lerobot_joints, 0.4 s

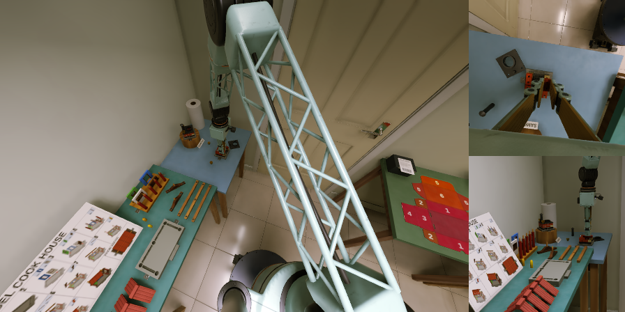R joints -42 60 98 2 22 -51, 628 538 84, -1 1 -100, -100 -2 1, 16. Torso joints 255. Camera 47 235 944, 53 20 -82, 35 -94 0
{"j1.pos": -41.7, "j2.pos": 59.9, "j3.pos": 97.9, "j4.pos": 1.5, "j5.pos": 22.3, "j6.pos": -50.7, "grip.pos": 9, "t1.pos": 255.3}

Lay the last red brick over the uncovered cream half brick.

{"j1.pos": -41.7, "j2.pos": 60.3, "j3.pos": 97.8, "j4.pos": 0.4, "j5.pos": 22.0, "j6.pos": -49.0, "grip.pos": 5, "t1.pos": 255.3}
